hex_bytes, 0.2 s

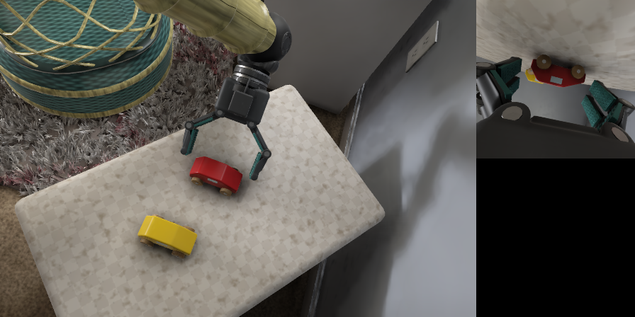R 61 567 244, -26 52 -81, 95 -1 -31, 112. Camera 1054, 15 90 41, 99 -17 0

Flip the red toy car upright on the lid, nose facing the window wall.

71E8096D68019127FD000
